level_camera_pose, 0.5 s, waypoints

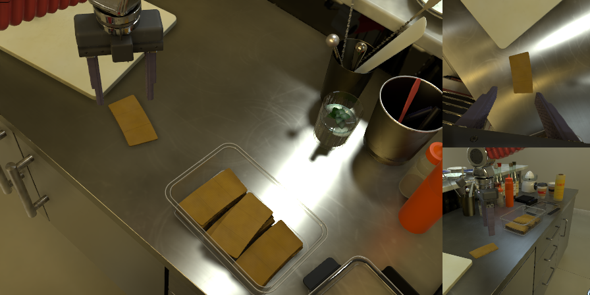R -104 683 583, 0 100 -1, 98 0 22, 76. Camera 799, 8 82 57, 100 -10 0
R474671396500600499598500522076

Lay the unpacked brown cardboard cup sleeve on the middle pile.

R475683402500600500587499548076
